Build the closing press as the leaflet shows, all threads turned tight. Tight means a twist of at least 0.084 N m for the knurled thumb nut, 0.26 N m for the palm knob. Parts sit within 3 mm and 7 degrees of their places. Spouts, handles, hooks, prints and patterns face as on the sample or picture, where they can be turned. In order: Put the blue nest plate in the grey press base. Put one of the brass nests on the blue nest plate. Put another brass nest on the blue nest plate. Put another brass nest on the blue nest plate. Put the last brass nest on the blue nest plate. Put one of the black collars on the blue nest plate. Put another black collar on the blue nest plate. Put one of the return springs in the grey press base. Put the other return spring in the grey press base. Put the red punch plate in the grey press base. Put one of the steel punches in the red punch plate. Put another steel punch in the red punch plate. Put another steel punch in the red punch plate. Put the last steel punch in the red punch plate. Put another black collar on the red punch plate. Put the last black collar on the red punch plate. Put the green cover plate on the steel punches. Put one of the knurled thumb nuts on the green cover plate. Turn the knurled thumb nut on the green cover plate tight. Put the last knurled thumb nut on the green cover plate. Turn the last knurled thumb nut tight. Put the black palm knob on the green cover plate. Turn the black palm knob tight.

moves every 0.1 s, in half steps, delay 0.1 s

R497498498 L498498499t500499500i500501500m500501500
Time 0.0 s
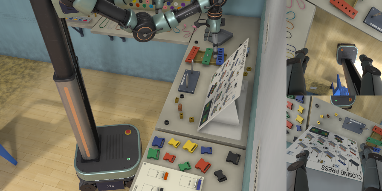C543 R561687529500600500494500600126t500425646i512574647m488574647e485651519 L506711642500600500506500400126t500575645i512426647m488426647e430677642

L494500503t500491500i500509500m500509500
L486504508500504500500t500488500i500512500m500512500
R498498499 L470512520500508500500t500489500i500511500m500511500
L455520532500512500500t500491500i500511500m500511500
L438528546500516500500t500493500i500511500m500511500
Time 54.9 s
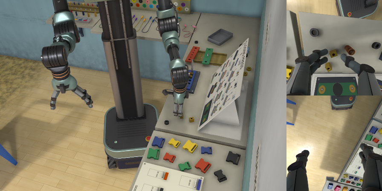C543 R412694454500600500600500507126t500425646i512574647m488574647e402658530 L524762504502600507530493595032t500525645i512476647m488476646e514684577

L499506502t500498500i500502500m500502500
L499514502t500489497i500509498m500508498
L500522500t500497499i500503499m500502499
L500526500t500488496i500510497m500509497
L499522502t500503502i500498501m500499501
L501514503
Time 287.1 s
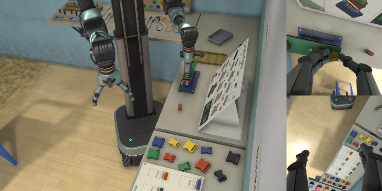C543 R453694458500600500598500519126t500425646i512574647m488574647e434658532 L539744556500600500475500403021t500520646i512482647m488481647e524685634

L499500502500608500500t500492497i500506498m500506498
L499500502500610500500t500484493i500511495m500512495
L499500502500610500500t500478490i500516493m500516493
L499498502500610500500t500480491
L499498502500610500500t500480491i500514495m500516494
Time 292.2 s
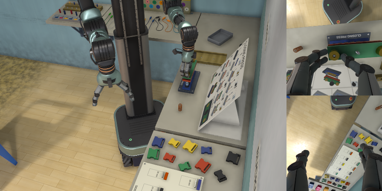C543 R453694458500600500598500519126t500425646i512574647m488574647e434658532 L539743556500600500536500593032t500525645i512476647m488476647e523684635

L497498501500392500500
L497500501500390500500
L497500501500390500500
L499498502500390500500
L499498502500392500500
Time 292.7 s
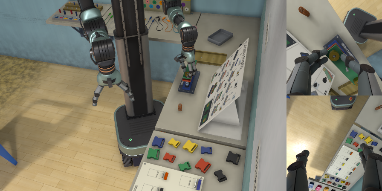C543 R453694458500600500598500519126t500425646i512574647m488574647e434658532 L538744556500600500443500582032t500525645i512476647m488476647e523685634

L500498500500392500500
L500498500500390500500
L500498500500390500500
L499498502500390500500
L499500502500390500500
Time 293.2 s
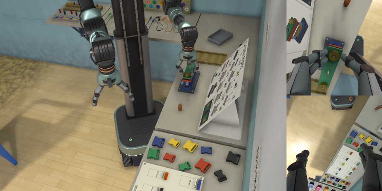C543 R453694458500600500598500519126t500425646i512574647m488574647e434658532 L538743556500600500400500499032t500525645i512476647m488476647e523685634

L499500502500392500500
L501498503501390498500
L502498501501392498500
L500498500500392500500
L499498502500392500500
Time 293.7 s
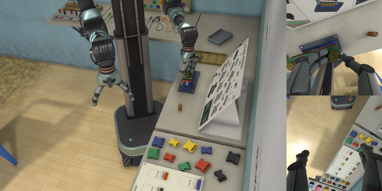C543 R453694458500600500598500519126t500425646i512574647m488574647e434658532 L539744556500600500444500417032t500525645i512476647m488476647e523685634

L501498503500396500500
L501498503500434500500
L499498502498474499500
hold
L499500502500500500500
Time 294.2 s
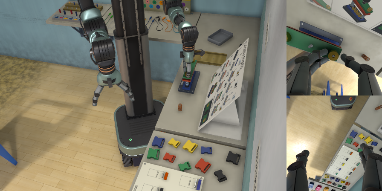C543 R453694458500600500598500519126t500425646i512574647m488574647e434658532 L539743556500600500500500400032t500525645i512476647m488476647e524685634

hold
hold
L499500502500504500500t500497500i500504500m500505500
L499502502500506500500t500496500i500505500
L499502502500506500500t500496500m500505500
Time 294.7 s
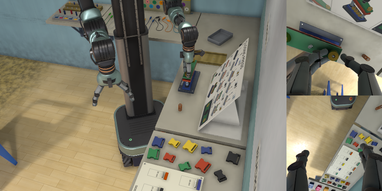C543 R453694458500600500598500519126t500425646i512574647m488574647e434658532 L539744556500600500499500400029t500524645i512477647m488478647e524685634

L499500502500514500500t500496500i500505500m500506500
L499500502500548500500t500496500i500505500m500506500
L497500501500584500500t500496500i500505500m500501500
L497498501498604499500t500501500i500505500
L499498502498610499500t500497499i500503499m500505498
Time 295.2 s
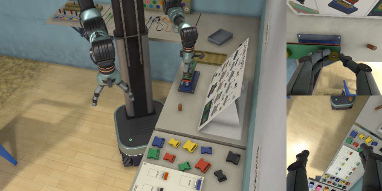C543 R453694458500600500598500519126t500425646i512574647m488574647e434658532 L538744556500600500458500409020t500519645i512482647m488482647e523685634

L499500502500610500500t500489496i500509497m500513496
L499500502500610500500t500480492i500514494m500518494
L499498502500610500500t500479490i500515493m500518493
L499498502500610500500t500479491i500515494
L500498500500608500500
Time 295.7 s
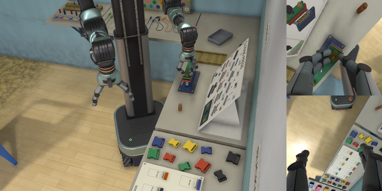C543 R453694458500600500598500519126t500425646i512574647m488574647e434658532 L538744556500600500401500485016t500518645i512485646m488484647e523685634

L500498500500610500500
L500498500499610502500m500518493
L500498500499610502500
L500498500498608499500
L500498500498610499500
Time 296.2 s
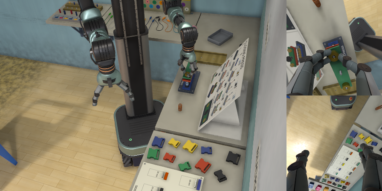C543 R453694458500600500598500519126t500425646i512574647m488574647e434658532 L538745556500600500432500573016t500518645i512485646m488484646e523685634

L500498500500610500500
L500498500500610500500
L500498500500610500500
L500498500500608500500
L500498500500610500500
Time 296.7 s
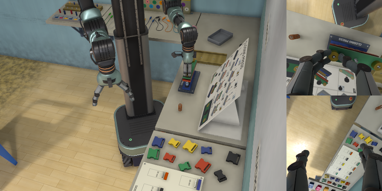C543 R453694458500600500598500519126t500425646i512574647m488574647e434658532 L539745556500600500522500597016t500518645i512485646m488485646e523684634

L500498500499610502500
L500498500499610502500
L500498500500610500500
L500498500500610500500
L500498500500608500500
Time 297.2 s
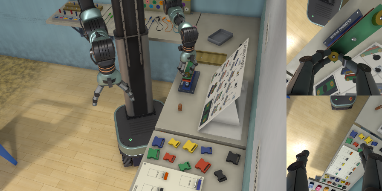C543 R453694458500600500598500519126t500425646i512574647m488574647e434658532 L539745556500600500594500535016t500518645i512485646m488484646e524684634

L500498500498608499500
L498498499498608499500
L498498499500610500500
L498498499500608500500
L498498499500610500500
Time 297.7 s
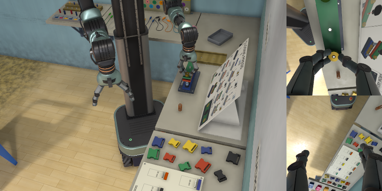C543 R453694458500600500598500519126t500425646i512574647m488574647e434658532 L539745556500600500582500443016t500518645i512485646m488484647e524685634

L498498499500604500500
L498498499500568500500
hold
hold
hold
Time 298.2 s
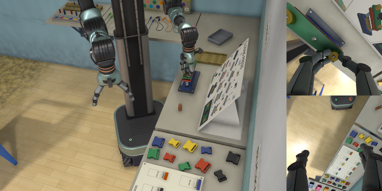C543 R453694458500600500598500519126t500425646i512574647m488574647e434658532 L539745556500600500536500407016t500517645i512485646m488484647e524685634

L500498500500496500500t500489496i500508497m500509497
L499496502500494500500t500501500i500501500m500501500
L499494502498492499500t500502500i500499500m500499500
L499494502498486499500t500503500i500498500m500498500
L499494502500452500500t500503500i500497500m500497500
L499496502500414500500t500506500i500493499m500493499
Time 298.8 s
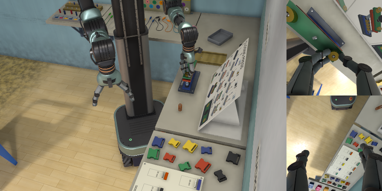C543 R453694458500600500598500519126t500425646i512574647m488574647e434658532 L539744556500600500542500409021t500520645i512482647m488481647e523685634

L499498502500394500500t500504500i500493499
L498498503500390500500t500503500i500493499m500496499
L498498503500392500500i500497500
L500500504500390500500
L500500504500390500500i500501500
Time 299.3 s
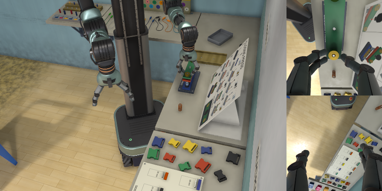C543 R453694458500600500598500519126t500425646i512574647m488574647e434658532 L539744556500600500596500473033t500525645i512474646m488475646e523685634

L498498503500390500500
L499498502500390500500i500501500
L499498502500394500500
L499498502500390500500
L497498501500390500500
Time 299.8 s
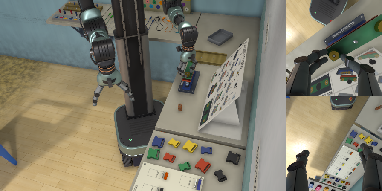C543 R453694458500600500598500519126t500425646i512574647m488574647e434658532 L539744556500600500576500564032t500525645i512475646m488476646e523684634

L499500502500392500500
L499500502500390500500
L499498502498390499500
L497498501498390499500
L499498502500392500500
